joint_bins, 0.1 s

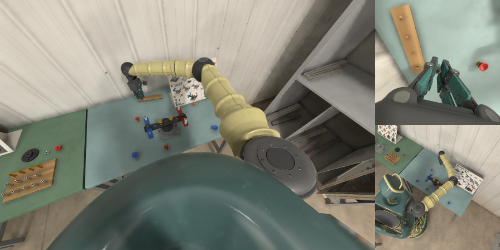R joints 80 26 87 69 84 79 0, 917 -121 110, 2 -1 -100, -69 73 -2, 10. Torso joints 828. Base. Head -33 57. Camera 109 -39 803, 46 -30 -84, -54 -84 0

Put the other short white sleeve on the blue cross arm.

131 135 126 147 128 129 122 0 128 128 128 128 128 128
